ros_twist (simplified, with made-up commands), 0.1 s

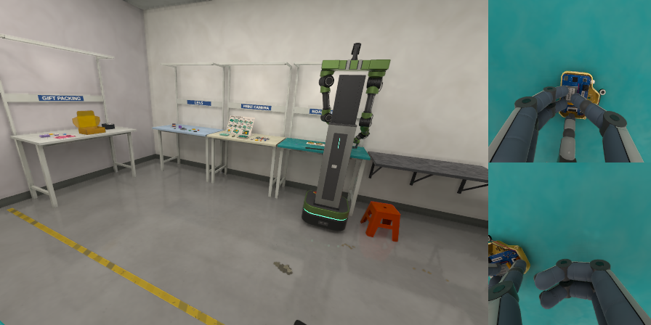R 356 -197 817, -3 11 -99, 7 -99 -11, 37, tips 0 -76 145, 12 -22 97, -12 -22 97. L 335 -83 831, -3 8 -100, 96 27 -1, 3, tips 0 10 146, 12 -10 147, -12 -10 147. Base. Camera -2362 141 1369, 89 34 -31, 38 -92 5

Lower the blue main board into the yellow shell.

right_twist: {linear: {x: -0.002, y: -0.006, z: 0.019}, angular: {x: 0.00, y: 0.00, z: 0.00}}
right_gripper: {position: 0.037}
right_thumb: {thumb_x: 0.000, thumb_y: 0.000, thumb_z: 0.000}
right_index: {index_x: 0.000, index_y: 0.000, index_z: 0.000}
right_middle: {middle_x: 0.000, middle_y: 0.000, middle_z: 0.000}
left_twist: {linear: {x: 0.000, y: 0.000, z: 0.000}, angular: {x: 0.00, y: 0.00, z: 0.00}}
left_gripper: {position: 0.001}
left_thumb: {thumb_x: 0.000, thumb_y: 0.000, thumb_z: 0.000}
left_index: {index_x: 0.000, index_y: 0.000, index_z: 0.000}
left_middle: {middle_x: 0.000, middle_y: 0.000, middle_z: 0.000}
cmd_vel: {linear: {x: 0.000, y: 0.000}, angular: {z: 0.00}}
